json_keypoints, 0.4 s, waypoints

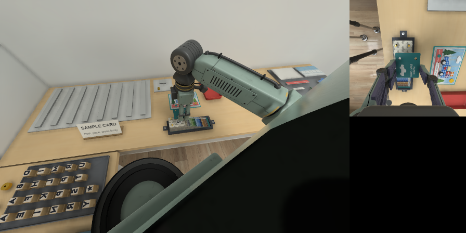R 459 -240 908, 0 -1 -100, 91 -42 1, 55. Base. Head -33 55. Camera 215 -39 1324, 47 -31 -82, -55 -83 0
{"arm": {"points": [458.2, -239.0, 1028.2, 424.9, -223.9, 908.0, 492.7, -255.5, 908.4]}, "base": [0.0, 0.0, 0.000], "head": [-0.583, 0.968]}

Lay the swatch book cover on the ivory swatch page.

{"arm": {"points": [445.0, -235.9, 1004.3, 414.4, -221.7, 884.4, 475.3, -250.1, 884.2]}, "base": [0.2, -0.1, 0.000]}
